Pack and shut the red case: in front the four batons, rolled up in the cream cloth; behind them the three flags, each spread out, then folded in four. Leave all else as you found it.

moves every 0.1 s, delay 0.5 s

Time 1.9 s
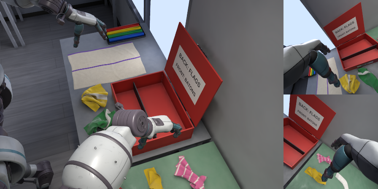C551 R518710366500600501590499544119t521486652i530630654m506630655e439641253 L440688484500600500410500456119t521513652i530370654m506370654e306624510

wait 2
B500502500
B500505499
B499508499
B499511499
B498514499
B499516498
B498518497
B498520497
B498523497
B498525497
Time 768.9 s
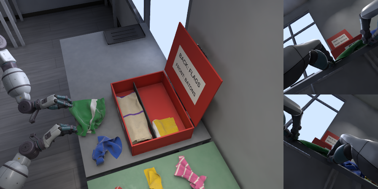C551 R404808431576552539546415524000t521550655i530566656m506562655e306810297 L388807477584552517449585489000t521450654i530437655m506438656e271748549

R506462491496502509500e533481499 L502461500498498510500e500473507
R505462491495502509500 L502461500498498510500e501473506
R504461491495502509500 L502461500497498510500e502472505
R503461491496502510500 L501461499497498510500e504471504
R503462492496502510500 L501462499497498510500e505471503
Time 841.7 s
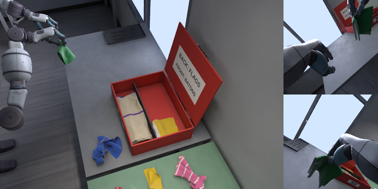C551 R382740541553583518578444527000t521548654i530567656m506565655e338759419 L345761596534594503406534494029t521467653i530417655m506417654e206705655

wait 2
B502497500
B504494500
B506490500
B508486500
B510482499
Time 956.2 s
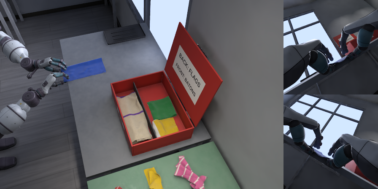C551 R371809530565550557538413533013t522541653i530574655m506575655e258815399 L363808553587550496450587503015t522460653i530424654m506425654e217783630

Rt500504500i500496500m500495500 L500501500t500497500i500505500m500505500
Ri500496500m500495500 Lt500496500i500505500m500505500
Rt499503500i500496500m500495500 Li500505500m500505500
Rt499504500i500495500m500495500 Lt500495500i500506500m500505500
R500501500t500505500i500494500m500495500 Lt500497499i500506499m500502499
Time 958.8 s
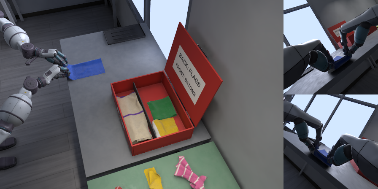C551 R378797533545576547558435550000t521546655i530561654m506561654e306779384 L370795557564576491424565504000t522454654i530435656m506439654e232760642

R540491515492499513500 L540491514499501515500
R540500515493499512500 L539501514498501515500e540459486
R540508515493499512500 L539507514498501515500e540462482
R538514514493499512500 L537514513498501515500e540469478
R535518513492500512500 L534518512498500515500e538478475
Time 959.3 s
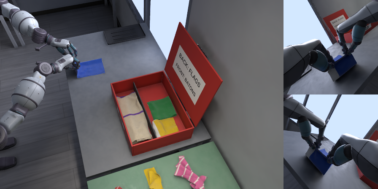C551 R396786541526589536568456559000t521546654i530561654m506561654e329756395 L388785564543589488410544504000t522454654i530435656m506440654e251735644

R531520511492500512500 L530520511499500515500
R527518510492500512500 L526519510499500514500
R523518508493500512500 L521519508499500514500
R520518508493500512500 L518518507498500514500
R517516506492500512500 L515516505498500515500
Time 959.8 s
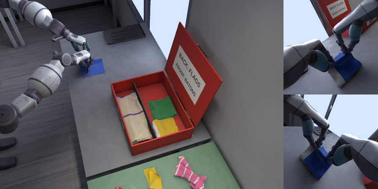C551 R413791547505597524574480564000t521546654i530561654m506561654e341745413 L406790570519597484402520505000t522454654i530435656m506440654e271719634

R513514505492501512500 L512515504499499515500
R508509503494501509500 L507510502500500511500e520503475
R504504501 L502505501500500506500
hold
hold
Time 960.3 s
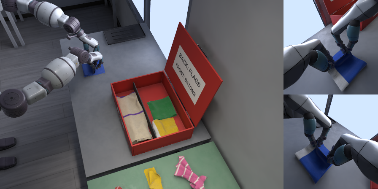C551 R423798550484598512575504566000t521547654i530562655m506561654e345741434 L416797574495598480400496505000t522453654i530435656m506440654e286720620

hold
R501503500499500500500 L501502501
R505506501496501502500 L505505501502499504500
R509508502494501504500 L508507502502498507500
R511509502493502506500 L510509501502498509500
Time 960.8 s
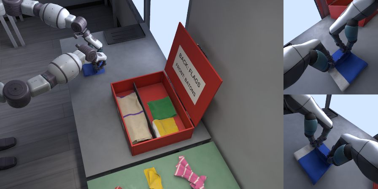C551 R425800551476597507575514565000t521547654i530562654m506561654e346739442 L417799574485597479401486505000t522453654i530435656m506439654e291721613

R510509502494502506500 L509510502501498508500
R508507501495503504500 L507508501501498507500
R506506500496502503500 L505505501501497505500
R503503499497502502500 L503502500501498503500
R501501500
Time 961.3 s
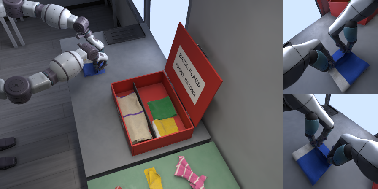C551 R428802551471596502575522563000t521547654i530562655m506561654e346737451 L420801575478596481402478503000t522453654i530435656m506440654e296722606

hold
hold
hold
Rt501513496i499494498m500499499 Lt500489497i499507497m500502499
Rt501505498i499502500m500505500 Lt500496498i500500499m500495500
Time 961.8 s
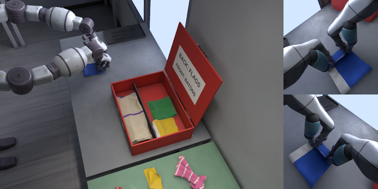C551 R430804551465594498575530559000t521547654i530562655m506561654e345735461 L422803575471594480404471500000t522453654i530435656m506440654e301723596

Rt501497499i499509501m500512501 Lt500504499i500490500m500487500
Rt501493499i500508499m500513500 Lt499507500i500490499m500487500
Rt501494499i500509498 Lt499508500i500491499m500490500
Ri500513500m500504500 Li500496499
Ri500508500 Li500499500
Li500501500
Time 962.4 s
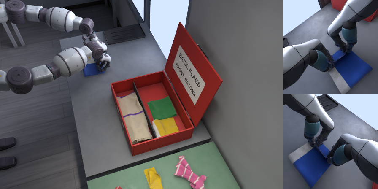C551 R430804551465594497575530559000t520546654i530563655m506566654e345735461 L422803575471594481404471500000t522452653i530432655m506434654e301723596

hold
hold
R502500501501500499500 L502500501500500499500
R506499502502500498500 L506499502500500497500
R510499502503500496500 L509499504500500494500
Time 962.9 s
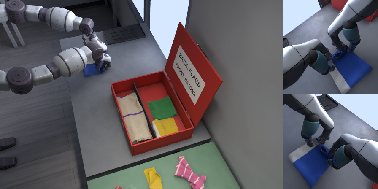C551 R430804551465594497575529559016t521540653i530576654m506575654e345735461 L422803575471594481404471500015t521460653i530424654m506424654e301723596

R511499502505500494500 L510500505500500492500
R511500502506500492500 L510500506500500491500
R512500502507500492500e502504486 L511500505500500490500
R512500503506500492500 L512499506500500490500
R513499502505500493500 L511499506500500491500
R511495502505500494500 L510495505500500492500
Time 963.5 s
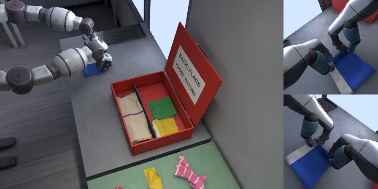C551 R433804552470595501577523560016t521540653i530576654m506575654e345736460 L425803576478596481403477500015t521460653i530424654m506424654e300724598

R509488501504500495500 L507489504500500494500e496494508
R502479499504500496500 L501479503500500495500e492487516
R493470496504500496500 L493470500500500495500e487480526
R490473494503500497500 L489472499500500495500e485482528
R493484496 L492484499
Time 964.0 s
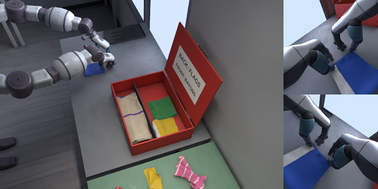C551 R440803554482598510578508562016t521540653i530576654m506575654e346738455 L431802579493598481400492500015t521460653i530425654m506424654e298726601

hold
hold
hold
R500500500500500500500
hold
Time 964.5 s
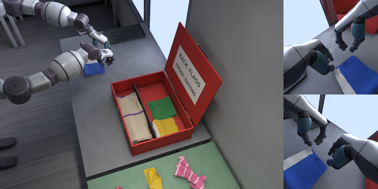C551 R438792553489598515579500562016t521540653i530576654m506575654e347736445 L429791579501598482400501500015t521460653i530425654m506424654e293718611

L499498499
R500500500
L500500500
hold
hold
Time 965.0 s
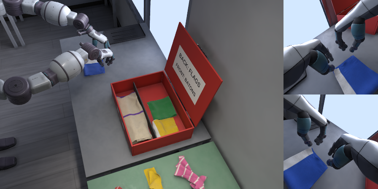C551 R439793553488598515579500562016t521540653i530576654m506575654e347736445 L429792579500598481400500500015t521460653i530425654m506424654e293719611

hold
R484501497499500502500t500498500i500502500m500503500 L486501495500501502500t500502500i500498500m500498500
R469503494498499503500 L473503490500501504500i500497500m500497500
R459504491497498504500t500496500i500503500m500504500 L464503487500501505500t500504500i500496500m500496500e483489523
R458502491498498504500t500498500m500502500 L463502486500502505500t500502500e483489521
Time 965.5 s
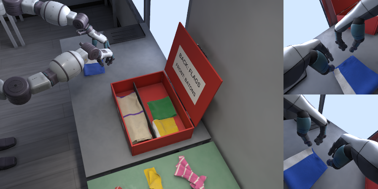C551 R439793553488598515579500562016t521540653i530576654m506575654e347736445 L429791579500598481400500500015t521460653i530425654m506424654e293718611

R458502491498498505500t500496500i500504500m500504500 L463502486500502506500t500504500i500496500m500496500e486490518
R460505491497498506500t500498500i500502500m500502500 L465505487499502506500t500502500i500498500m500498500e486493516
R465508492497498506500t500496500i500504500m500504500 L469508489499502506500t501504500i500496500m500496500
R471510493497499506500t500498500i500502500m500502500 L472510492500501506500i500498500m500498500
R473513493498499505500t500496500i500504500m500504500e499502489 L474513493500501506500t500504500i500496500m500496500
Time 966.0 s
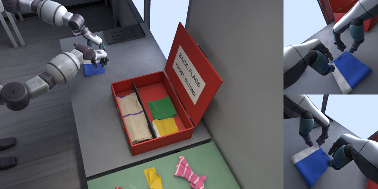C551 R425794550484598512578505563023t521536653i530579654m506580654e346738434 L417792575495598482400495502022t521464653i530421654m506420654e287715619

R476512494498499505500t500498500i500502500m500502500e498502490 L477512493500501505500i500498500m500498500
R484510495t500497500i500503500m500503500 L484510496t500503500i500497500m500497500
R492509498499499502500 L492508498500501502500
R498508499t501498500i500502500m500502500 L497508499i500498500
R498509500t501498500i500502500m500502500 L498509499t500502500i500498500m500498500
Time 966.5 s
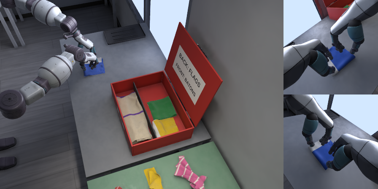C551 R407798546475597508575514564031t521532653i530584654m506584654e345739425 L401797569485597482401486504032t521468653i530416654m506416654e281713626

R498508499 L498508499
R498508499 L498508500
hold
R500502500
R500500500
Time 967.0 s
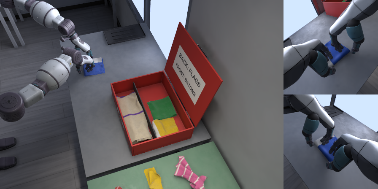C551 R402802545473596506574517565038t521529653i530587654m506588654e344741423 L396801568482597482402483505038t521471653i530413654m506412654e280715627

hold
hold
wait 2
L501502500
hold
hold
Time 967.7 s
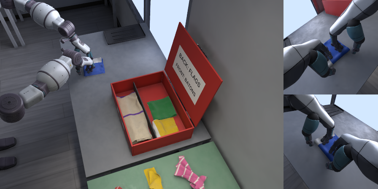C551 R402804544473596506574517565040t522528653i530588654m506588654e344742423 L396803568482597482402482505040t521472653i530412654m506411654e280716627

hold
hold
R500501500 L500501500
R500502500
L500502500
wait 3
L500501500m500500501
